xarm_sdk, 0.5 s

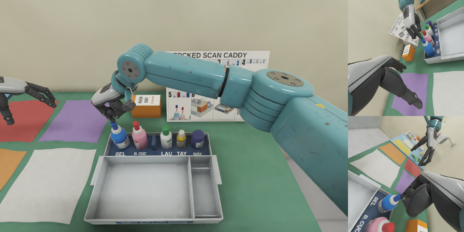R 458 188 194, 0 2 -100, 17 98 2, 0, tips 21 44 80, 17 50 125, 6 44 74. L 457 421 228, 0 0 -100, -65 76 0, 95, tips 15 8 124, 21 -102 125, 4 -102 125. Base. Head 0 49. Camera 133 0 577, 66 0 -75, 0 -100 0
right.set_servo_cartesian([458.4, 188.4, 194.3, 179.1, -0.2, 170.0])
right.set_gripper_position(0)
right.move_thumb(21.0, 44.3, 80.2)
right.move_index(16.9, 49.6, 125.0)
right.move_middle(6.0, 43.6, 74.3)
left.set_servo_cartesian([457.4, 421.3, 227.8, -179.9, 0.2, -139.8])
left.set_gripper_position(845)
left.move_thumb(15.2, 8.4, 124.2)
left.move_index(21.2, -102.5, 125.2)
left.move_middle(3.8, -101.6, 125.2)
base.move(0.0, 0.0, 0.0)
head.move(0.0, 48.8)

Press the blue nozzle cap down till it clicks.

right.set_servo_cartesian([457.6, 183.8, 178.5, 179.9, 0.0, 170.0])
right.move_thumb(21.0, 44.2, 80.7)
right.move_index(15.9, 51.3, 126.0)
right.move_middle(6.0, 43.5, 74.9)
left.set_servo_cartesian([457.6, 421.5, 227.3, -179.9, 0.2, -139.8])
left.move_thumb(15.0, 8.1, 124.5)
left.move_index(21.2, -102.4, 125.3)
left.move_middle(3.8, -101.8, 125.2)
base.move(0.0, 0.2, 0.0)
head.move(-0.2, 48.7)
